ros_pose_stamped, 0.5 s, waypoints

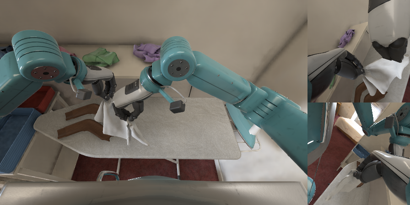R 291 74 1218, -7 7 -99, -2 100 7, 0, tips 17 43 122, 16 57 125, 5 42 123. L 372 158 1218, -7 7 -100, -88 46 9, 0, tips 19 -45 122, 21 -58 124, 4 -47 125. Base. Head 0 54. Camera 90 3 1577, 58 0 -81, 0 -100 0
right_pose: {position: {x: 0.2906, y: 0.0736, z: 1.2185}, orientation: {x: 0.013, y: -0.999, z: -0.035, w: 0.036}}
right_gripper: {position: 0.0000}
right_thumb: {thumb_x: 0.0169, thumb_y: 0.0429, thumb_z: 0.1223}
right_index: {index_x: 0.0163, index_y: 0.0573, index_z: 0.1246}
right_middle: {middle_x: 0.0047, middle_y: 0.0418, middle_z: 0.1232}
left_pose: {position: {x: 0.3724, y: 0.1585, z: 1.2180}, orientation: {x: 0.515, y: -0.856, z: -0.047, w: 0.013}}
left_gripper: {position: 0.0000}
left_thumb: {thumb_x: 0.0186, thumb_y: -0.0446, thumb_z: 0.1224}
left_index: {index_x: 0.0210, index_y: -0.0583, index_z: 0.1236}
left_middle: {middle_x: 0.0044, middle_y: -0.0472, middle_z: 0.1247}
base: {forward: 0.0000, left: 0.0000, turn_left: 0.000}
head: {pan: -0.001, tilt: 0.950}

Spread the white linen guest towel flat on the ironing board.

right_pose: {position: {x: 0.2902, y: 0.0705, z: 1.2181}, orientation: {x: 0.012, y: -0.999, z: -0.038, w: 0.033}}
right_thumb: {thumb_x: 0.0189, thumb_y: 0.0654, thumb_z: 0.1105}
right_index: {index_x: 0.0196, index_y: 0.0386, index_z: 0.1172}
right_middle: {middle_x: 0.0051, middle_y: 0.0362, middle_z: 0.1196}
left_pose: {position: {x: 0.3730, y: 0.1567, z: 1.2179}, orientation: {x: 0.515, y: -0.856, z: -0.048, w: 0.012}}
left_thumb: {thumb_x: 0.0194, thumb_y: -0.0684, thumb_z: 0.1101}
left_index: {index_x: 0.0200, index_y: -0.0439, index_z: 0.1175}
left_middle: {middle_x: 0.0053, middle_y: -0.0402, middle_z: 0.1196}
